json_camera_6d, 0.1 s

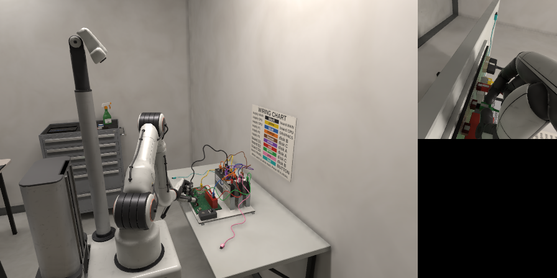R -75 340 1522, 82 31 49, -37 -36 85, 0, tips 24 50 154, 26 80 157, 9 64 89, -14 60 80, -31 60 72. Base. Camera 814, -1 -96 -29
{"arm": {"position": [-0.075, 0.340, 1.522], "rotation": [-0.439, 0.880, 0.180, -0.374, -0.362, 0.854], "gripper": 0.000, "thumb": [0.024, 0.050, 0.154], "index": [0.026, 0.080, 0.157], "middle": [0.009, 0.064, 0.089], "ring": [-0.014, 0.060, 0.080], "little": [-0.031, 0.060, 0.072]}, "base": [0.000, 0.000, 0.000]}

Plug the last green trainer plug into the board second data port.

{"arm": {"position": [-0.075, 0.342, 1.522], "rotation": [-0.434, 0.883, 0.181, -0.370, -0.358, 0.857], "gripper": 0.000, "thumb": [0.027, 0.067, 0.145], "index": [0.029, 0.063, 0.147], "middle": [0.009, 0.064, 0.089], "ring": [-0.014, 0.061, 0.080], "little": [-0.031, 0.060, 0.072]}, "base": [0.000, 0.000, 0.000]}
